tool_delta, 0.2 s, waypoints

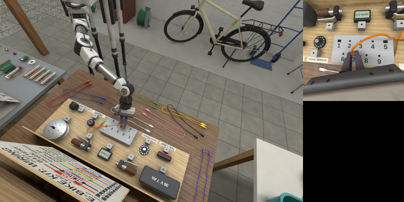R -102 781 340, -9 81 -57, -99 0 16, 11. Base. Camera 1658, 7 83 56, 100 -9 0

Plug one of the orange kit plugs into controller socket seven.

R494501505500499500490
